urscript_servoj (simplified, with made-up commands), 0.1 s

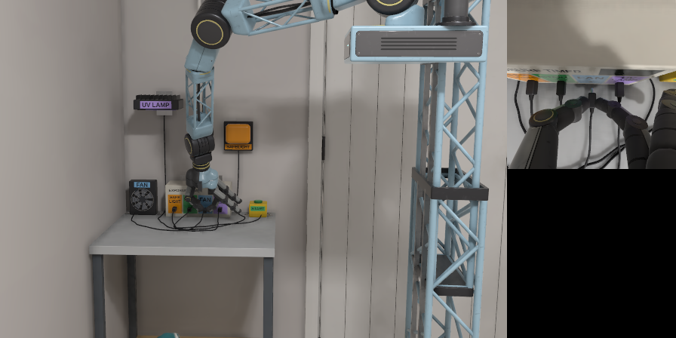R joints 11 94 -33 74 50 9 122, 647 -495 50, 3 -44 -90, -100 -4 -1, 8, tips 0 -15 174, 30 122 160, 0 16 177, -30 125 157. Torso joints 902. Base. Camera 242 1682 534, 10 -98 -15, -99 -10 0
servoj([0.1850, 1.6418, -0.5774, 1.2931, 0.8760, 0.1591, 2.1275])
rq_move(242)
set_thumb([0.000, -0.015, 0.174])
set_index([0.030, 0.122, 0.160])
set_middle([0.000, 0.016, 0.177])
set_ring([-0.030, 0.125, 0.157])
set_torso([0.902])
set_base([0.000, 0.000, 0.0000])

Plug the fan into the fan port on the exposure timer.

servoj([0.1864, 1.6432, -0.5786, 1.2901, 0.8758, 0.1609, 2.1277])
rq_move(255)
set_thumb([0.000, 0.013, 0.159])
set_index([0.030, 0.126, 0.155])
set_middle([0.000, -0.028, 0.149])
set_ring([-0.030, 0.127, 0.155])
set_base([0.000, 0.000, -0.0004])
